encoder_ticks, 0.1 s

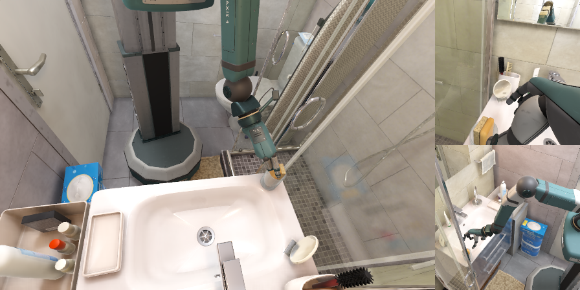R joints -10 64 98 -36 43, 697 142 984, 32 47 -82, 91 -40 12, 45, tips 15 6 125, 16 88 126, 6 44 74. Torso joints 858. Camera 854 -205 1459, -46 37 -81, 45 88 15
1939,2777,3157,1636,2543,45,15,6,125,16,88,126,6,44,74,858

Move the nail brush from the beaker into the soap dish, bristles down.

1937,2784,3153,1634,2544,42,15,9,125,16,84,126,6,44,74,858
